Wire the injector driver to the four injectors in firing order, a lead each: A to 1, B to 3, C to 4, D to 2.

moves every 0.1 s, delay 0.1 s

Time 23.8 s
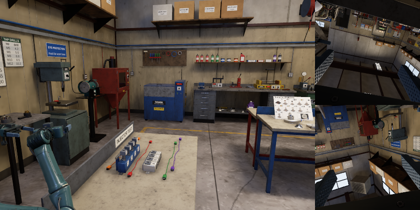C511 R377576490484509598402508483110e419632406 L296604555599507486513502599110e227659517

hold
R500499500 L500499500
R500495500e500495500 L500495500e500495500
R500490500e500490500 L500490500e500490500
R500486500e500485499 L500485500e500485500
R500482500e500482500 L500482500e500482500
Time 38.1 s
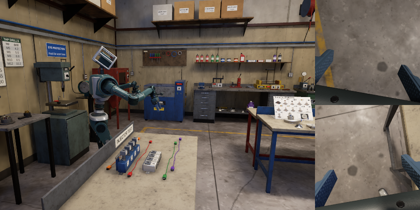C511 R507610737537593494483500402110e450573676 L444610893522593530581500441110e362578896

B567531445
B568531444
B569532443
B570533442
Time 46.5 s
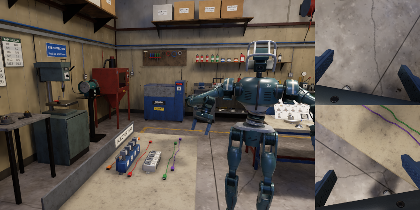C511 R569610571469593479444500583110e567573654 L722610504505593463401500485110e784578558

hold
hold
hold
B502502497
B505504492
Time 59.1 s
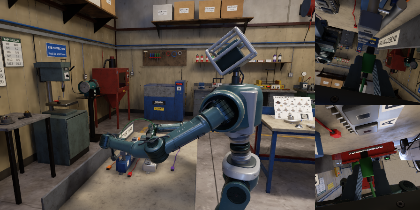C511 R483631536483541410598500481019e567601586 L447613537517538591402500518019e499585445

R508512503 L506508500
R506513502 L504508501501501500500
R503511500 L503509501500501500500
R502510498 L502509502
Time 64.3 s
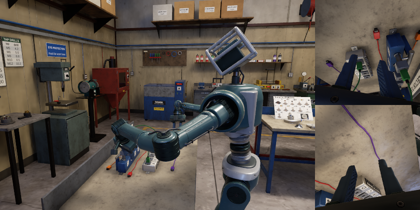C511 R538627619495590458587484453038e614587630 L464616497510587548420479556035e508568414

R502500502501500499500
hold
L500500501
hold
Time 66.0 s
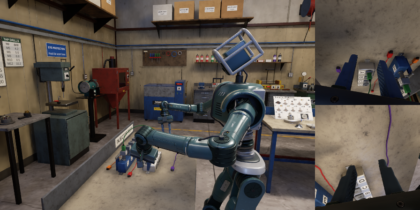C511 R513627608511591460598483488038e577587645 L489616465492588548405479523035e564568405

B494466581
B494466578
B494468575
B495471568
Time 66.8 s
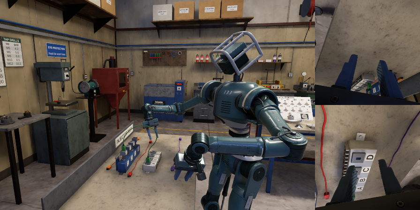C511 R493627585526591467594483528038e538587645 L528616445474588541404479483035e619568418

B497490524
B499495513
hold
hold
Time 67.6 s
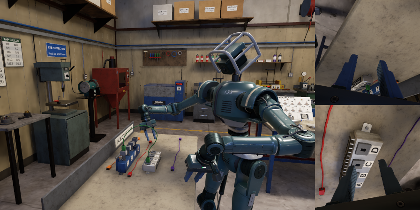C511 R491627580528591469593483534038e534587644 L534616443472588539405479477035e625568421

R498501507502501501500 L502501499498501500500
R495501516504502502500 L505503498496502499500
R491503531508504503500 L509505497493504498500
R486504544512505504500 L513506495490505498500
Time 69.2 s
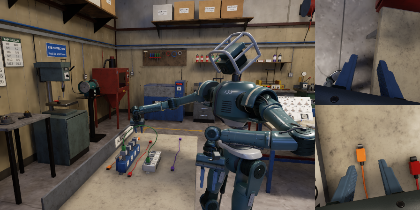C511 R461641658507592539599499483038e530577647 L550621436487594468406498533035e625566421

R498506505501500501500 L500500499496502499500
hold
hold
hold
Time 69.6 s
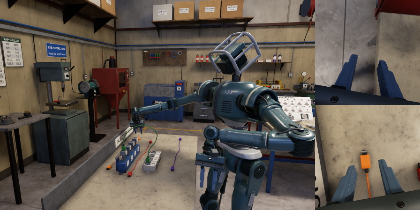C511 R461643659507591540599500483038e530578646 L550621435487593465406500535035e624567421

R498506499
R496513499500499500500
R495519499500498500500
R495522501500498500500
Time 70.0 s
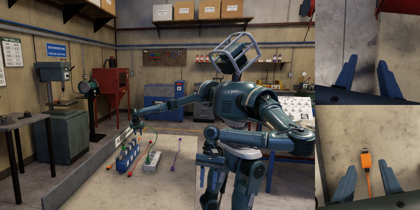C511 R459647659506591540599500485038e529579643 L550621435487593465406500535035e624567421

R497521503
R499517505
R501513505
R501509504
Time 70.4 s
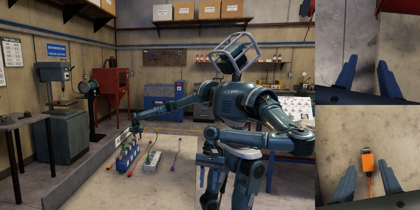C511 R459655661506591540599500486038e527582639 L550621435487593465406500535035e624567421

R500505503
hold
R500500500
R500500500500500500462
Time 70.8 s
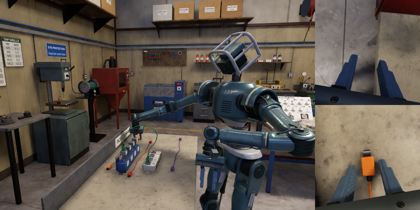C511 R459656661506591540599500486038e527582638 L550621435487593465406500535035e624567421

hold
hold
hold
hold
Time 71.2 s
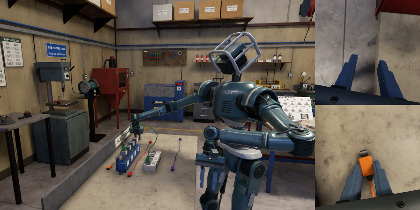C511 R459656661506591540599500486019e527582638 L550621435487593465406500535035e624567421

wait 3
R500495497
R499488493
R496478487500499501500
R493469483500499502500
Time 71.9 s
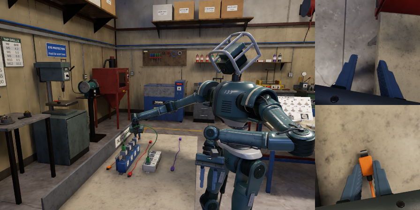C511 R458654660506591540599500486019e527581639 L550621435487593465406500535035e624567421

R486462480500499503500e497491502
R479459478499499505500
R472459477498499506500
R469459479496498507500
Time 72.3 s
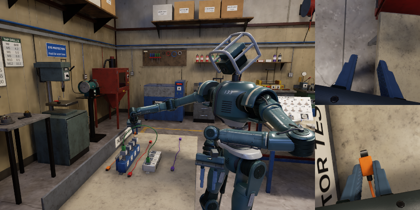C511 R451637651499592539599506488019e524576639 L550622435487593465406500535035e624567421

R467460480493497508500
R467459481491496509500
R469457481487496510500
R471456482484495510500
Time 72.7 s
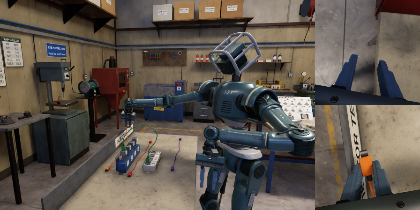C511 R437619642487595529598517491019e519567634 L550621435487593465406500535035e624567421

R477458486484495510500
R483463488485495509500
R489473492489496507500
R494484495492498504500
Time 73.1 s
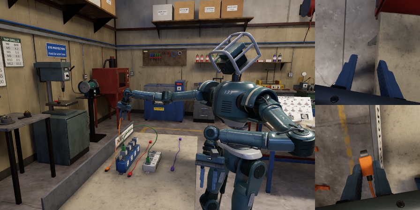C511 R428602637472596506596528493019e518560634 L550621435487593465406500535035e624567421

R497493498496499502500
hold
hold
hold
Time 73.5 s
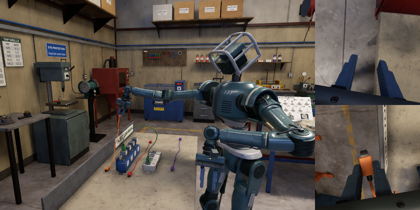C511 R427600636470595501595530493019e518560635 L550621435487593465406500535035e624567421

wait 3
B500500499
B501500491
B503500477
R500500501 B506500460
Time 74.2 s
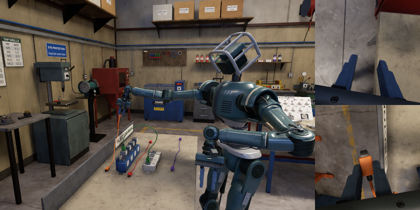C511 R428600637470595501595530492019e519560635 L549621436486593465407500536035e623567421

B508500445
B509500436
B509500431
B509500431
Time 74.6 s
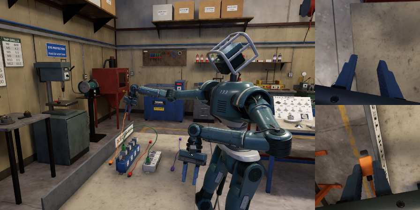C511 R442600669470595507592530475019e533560653 L526622449481593468414500551035e593567422

B508500435
B507500443
B506500457
B504500473
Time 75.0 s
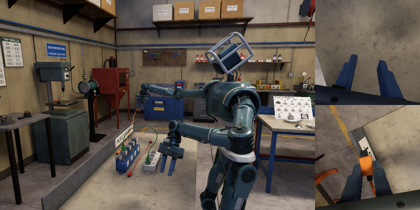C511 R460600695472595511587530461019e545560663 L507621465476593472424500565035e572567426

B502500489
hold
hold
hold
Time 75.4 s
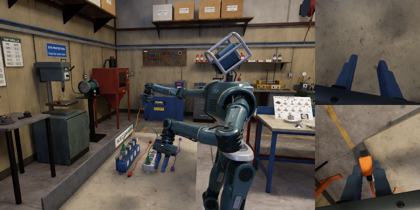C511 R466600703472595513585530456019e549560666 L502621470474593473427500568035e565567428

hold
hold
R500499500
R499493499498499503500
R497485498494498506500
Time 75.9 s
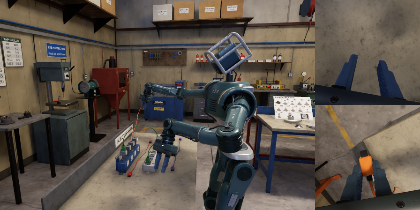C511 R466599702472595512585531457019e550560667 L502621470474593473427500568035e565567428

R496472497489496511500
R496459495483495516500
R501449493479494519500
R508448491475492519500
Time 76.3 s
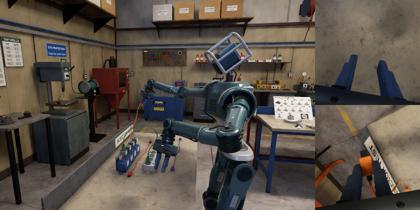C511 R465588701458591497582537456019e552557669 L502622470474593473427500568035e565567428

R520451488473491518500
R531457485472490517500
R543464482473489514500
R550472479474488511500e538526516
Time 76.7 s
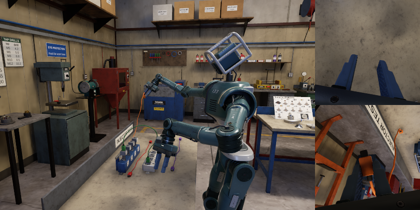C511 R474566695437564456577540450019e566560678 L502622470474593473427500568035e565567428

R552481476476487508500
R551489475479487505500
R549496474482488502500
R547503472484489500500e533529501
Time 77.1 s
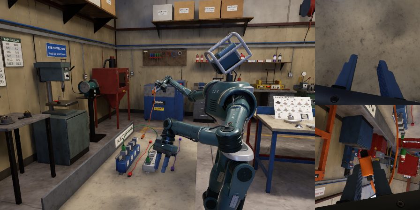C511 R496558685441539429581533451019e583571683 L502621470474593473427500568035e565567428

R546509470485489497500
R546517466487488494500
R544524462490488491500e529532490
R541530459493489490500e532528489
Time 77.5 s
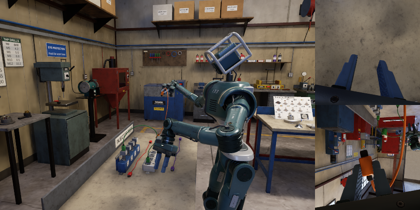C511 R515562672455525415589521459019e595585680 L502621470474593473427500568035e565567428

R536534457495489489500e531526487
R531536456495489489500e531520489
R525537454493490491500e526520487
R520537452491490494500e520525481
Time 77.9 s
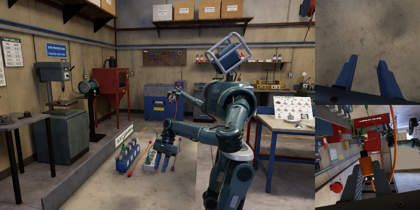C511 R528573657469524408595507470019e605592676 L502622470474593473427500568035e565567428

R514536451489490496500
R507535450488490499500
R501532450488492501500
R496530449489494502500
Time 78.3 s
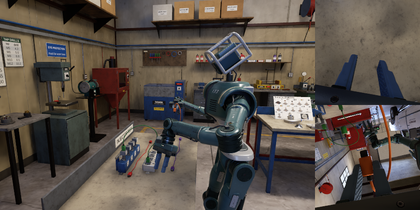C511 R534590633486508401599499486019e610606664 L502621470474593473427500568035e565567428

R490527448491495502500
R484525447494496502500
R479523448497498502500
R476521449
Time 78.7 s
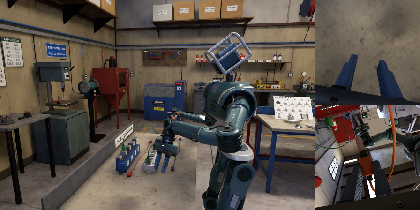C511 R528601611493495400600501493019e604615652 L502621470474593473427500568035e565567428

R473519450503500501500
R470518450506501500500
R468518450509503499500
R466517450511504498500
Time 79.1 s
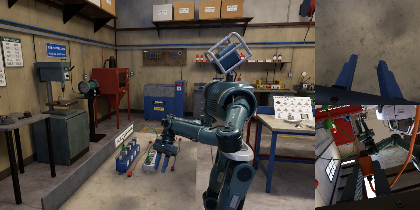C511 R517609590493499400600502493019e593619644 L502621470474593473427500568035e565567428

R465517452512504498500e468502480
R465518453513504498500e467500479
R464520454515505497500e466498479
R464522455516505497500
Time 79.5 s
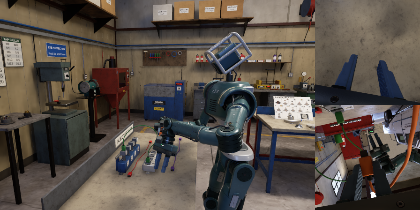C511 R502616569489516402599501489019e579619635 L502621470474593473427500568035e565567428

R466524459515505497500
R470527466513505497500
R477527475510504498500
R485522485507503499500
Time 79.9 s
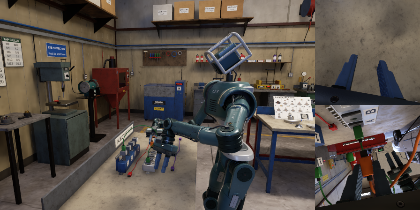C511 R490624554485534407599499484019e568617629 L502621470474593473427500568035e565567428

R491515493504502499500
R496507498
R498502500501501500500
hold
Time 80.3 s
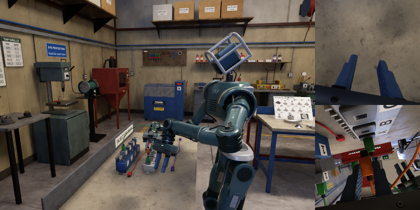C511 R486631549484540410598499482019e565616625 L502621470474593473427500568035e565567428

R500500501
R502501502
R505505503
R507509504
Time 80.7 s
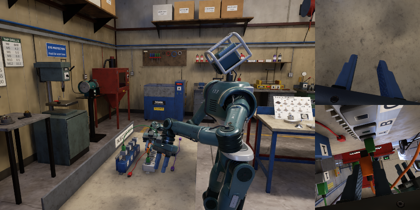C511 R486631549483540410598499481019e566617625 L502621470474593473427500568035e565567428

R506511504
R504512502500501500500
R502511499
R501509497
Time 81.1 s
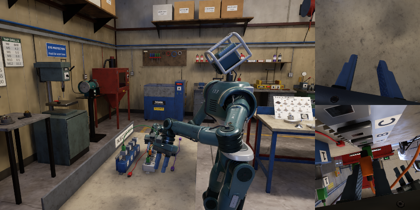C511 R488636551482540410598499480019e568618626 L502621470474593473427500568035e565567428

R500508497
R500508498
R501509500
R501510500
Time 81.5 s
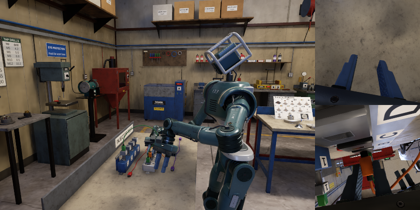C511 R489638550482540410598500480019e569618625 L502621470474593473427500568035e565567428

R500513500
R500514500
R500516500e502502494
R500518500
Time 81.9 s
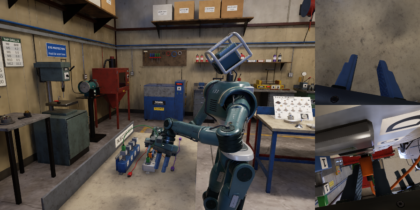C511 R489640550482538409598500480019e569619624 L502621470474593473427500568035e565567428

hold
hold
hold
R501509500
R501503500
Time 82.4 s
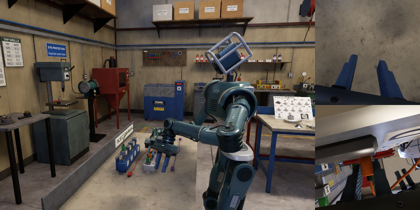C511 R489641550482538409598500480019e569619623 L502621470474593473427500568035e565567428

R501500500
R501498500
hold
hold
